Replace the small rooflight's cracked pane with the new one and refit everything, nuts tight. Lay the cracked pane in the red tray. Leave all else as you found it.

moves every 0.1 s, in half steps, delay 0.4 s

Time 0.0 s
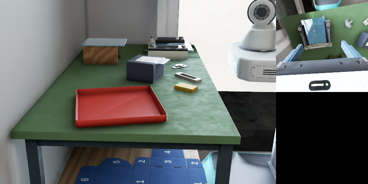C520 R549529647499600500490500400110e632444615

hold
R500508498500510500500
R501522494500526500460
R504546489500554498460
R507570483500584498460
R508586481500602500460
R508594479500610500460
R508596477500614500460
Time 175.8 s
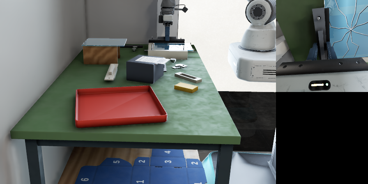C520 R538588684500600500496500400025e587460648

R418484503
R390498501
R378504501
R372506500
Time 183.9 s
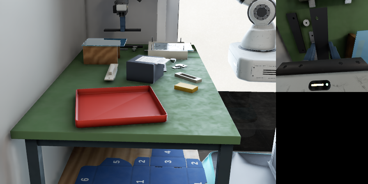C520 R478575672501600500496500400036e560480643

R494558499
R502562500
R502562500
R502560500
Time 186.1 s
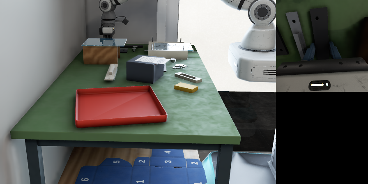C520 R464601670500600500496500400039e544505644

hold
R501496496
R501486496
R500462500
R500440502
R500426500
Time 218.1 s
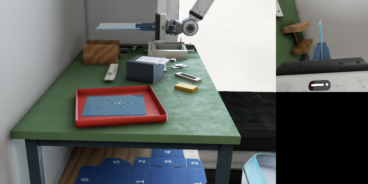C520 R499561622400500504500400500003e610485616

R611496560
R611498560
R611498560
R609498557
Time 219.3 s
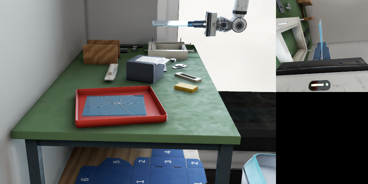C520 R560564654400500504500400500003e630473645

R502526500
R502510500500500502500
hold
hold
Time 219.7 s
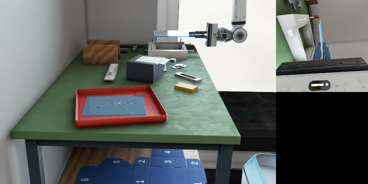C520 R561576655400500504500400500003e622485652

hold
hold
R500504500
R502510500500500500500
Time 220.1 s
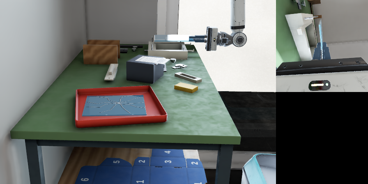C520 R562581655400500504500400500003e620488653

R504522501500500498500
R504528501501500496500
R502524502501500496500
R500516500500500498500
R500506500500500500500
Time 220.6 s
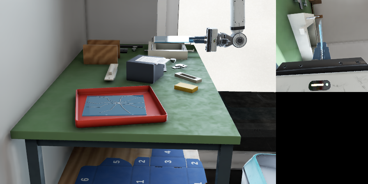C520 R562583655400501504499400500003e619489653

hold
hold
hold
hold
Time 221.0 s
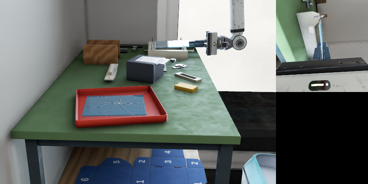C520 R562588655400505504495400500003e618492655

hold
R500500500
R500504500
R500506500502498502500
R502506500
R502508498
R500496500
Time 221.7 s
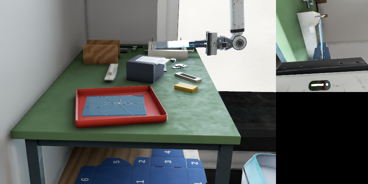C520 R562588655400505504495400500003e618493655

hold
hold
hold
R500498498
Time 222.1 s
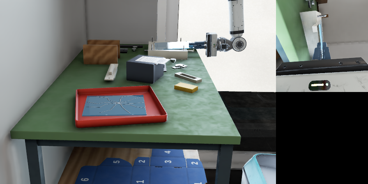C520 R562590655400504503496400500003e617495656

hold
hold
R500500498
R501500496500498502500
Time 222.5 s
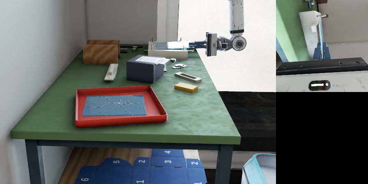C520 R562589655400505503495400500003e618494656

hold
hold
hold
R500498500
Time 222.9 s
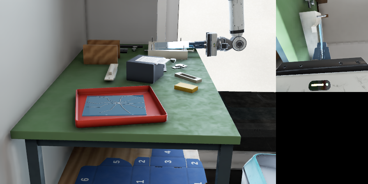C520 R562589655400505504495400500003e617494655

R500498502
hold
hold
hold
hold
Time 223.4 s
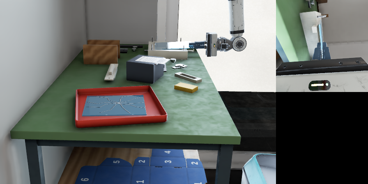C520 R562589655400505504495400500003e617494655

hold
R498498500
R496498499
R494498499
R494498499
R494498499
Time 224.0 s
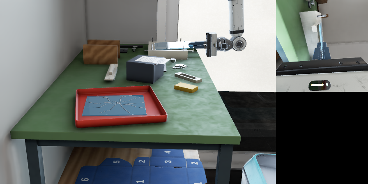C520 R562589655400505503495400500003e617494656

R494498499
R500498500
hold
hold
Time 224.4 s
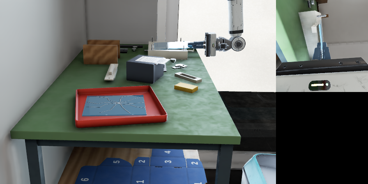C520 R561589655400505503495400500003e617494655

hold
hold
hold
hold
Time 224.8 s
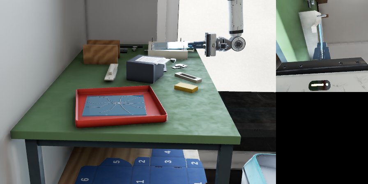C520 R561589655400505503495400500003e617494655

R500500500
hold
R500504500499500504500
R500506500499500506500
R500508500501500506500
R500508500501498506500
R500506500
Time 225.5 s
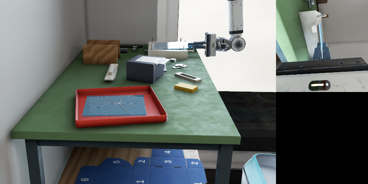C520 R561590655400505503495400500003e617494655

R500504500
R500500498500500502500
R500500498
hold
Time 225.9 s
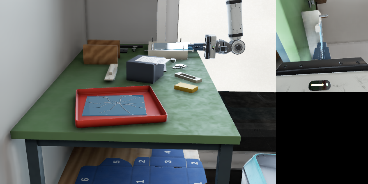C520 R561591655400501503499400499003e615499657

hold
R500500500498500498515
hold
hold
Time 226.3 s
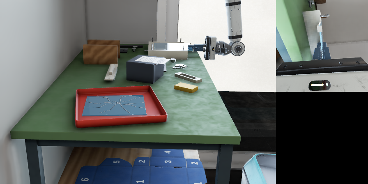C520 R561592655400499503501400499003e614500657

hold
hold
hold
hold
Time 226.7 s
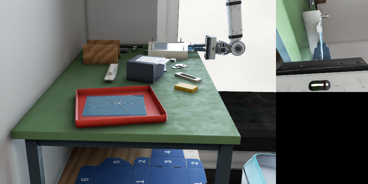C520 R561592655400500503500400500008e615500657

hold
R508500500
R516500499
R527498499
R535496498
R535492500500502498500
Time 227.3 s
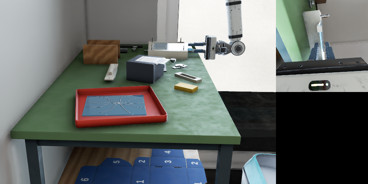C520 R561592655400500503500400500018e615500657

R528486501499504494500
R516478501499512482500
R507472505498522469500
R501472506494532456500
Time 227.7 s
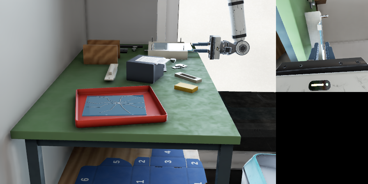C520 R567592655400501503499400500018e616500659

R500476508493536450500
R497474507496528446500
R488472508501516443500
R477470506507498440500
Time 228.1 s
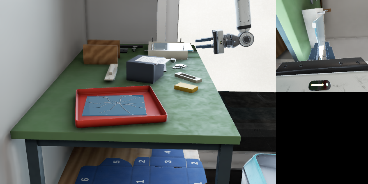C520 R570588656402513512487401502018e620488654

R467470504514480437500
R462468505516468436500
R462468505516462438500
R463474503512456439500
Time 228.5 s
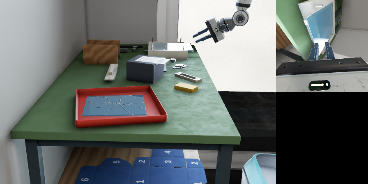C520 R568582658420552530448415509018e635464633

R463484503507454442500
R465494503503452443500
R465500503502450445500
R463504503498446447500
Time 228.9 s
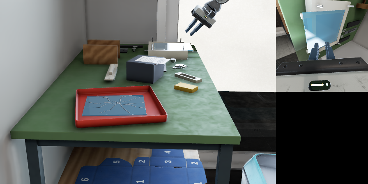C520 R560574659444580521417446484018e647455626

R458504504495442450533
R444504508495434460500
R427502511495424473500
R410502515497414485500
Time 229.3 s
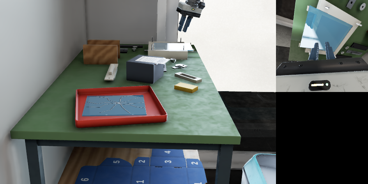C520 R552573659475596509414482452018e639460628

R401504518499408494500
R416514515500422500500
R439526509502444502500
R466528506502470502500
